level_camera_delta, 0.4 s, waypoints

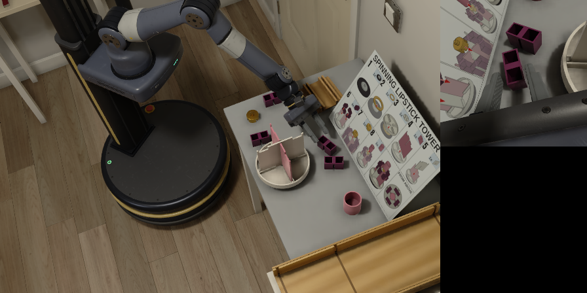R 74 1583 1028, 52 60 -61, -77 0 -64, 35. Base. Camera 1636, -13 83 53, 99 15 0

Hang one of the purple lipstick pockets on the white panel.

R505515494500500500500
